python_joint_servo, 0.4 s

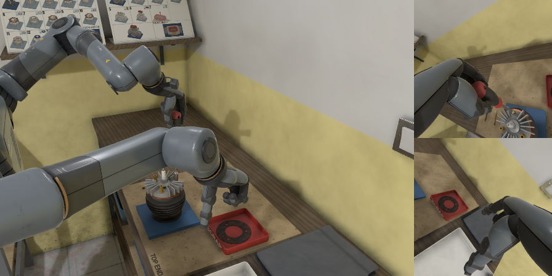R joints 108 114 -107 129 94 -46 16, 518 -341 283, 0 1 -100, 94 35 0, 71, tips 17 -13 122, 29 105 124, 6 43 74, -13 40 66. L joints 116 47 -91 111 86 -95 121, 550 16 348, -1 1 -100, -80 -60 0, 26, tips 17 -27 123, 26 -71 124, 6 -69 124, -13 -40 64. Torso joints 721. Base. Camera 223 -862 738, 40 81 -43, 89 -45 -2
right.servo_j([1.885, 1.982, -1.876, 2.246, 1.642, -0.806, 0.278])
right.gripper.move(0.071)
right.move_thumb(0.017, -0.013, 0.122)
right.move_index(0.029, 0.105, 0.124)
right.move_middle(0.006, 0.043, 0.074)
right.move_ring(-0.013, 0.040, 0.066)
left.servo_j([2.026, 0.825, -1.585, 1.937, 1.503, -1.662, 2.103])
left.gripper.move(0.026)
left.move_thumb(0.017, -0.027, 0.123)
left.move_index(0.026, -0.071, 0.124)
left.move_middle(0.006, -0.069, 0.124)
left.move_ring(-0.013, -0.040, 0.064)
torso.move(0.721)
base.move(0.000, 0.000, 0.000)

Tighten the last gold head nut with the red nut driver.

right.servo_j([1.887, 1.982, -1.875, 2.243, 1.646, -0.808, 0.274])
right.move_middle(0.006, 0.043, 0.075)
left.servo_j([1.889, 1.114, -1.511, 2.117, 1.382, -1.143, 1.229])
left.gripper.move(0.011)
left.move_thumb(0.018, -0.039, 0.120)
left.move_index(0.025, -0.062, 0.123)
left.move_middle(0.006, -0.064, 0.122)
left.move_ring(-0.013, -0.040, 0.059)
torso.move(0.720)
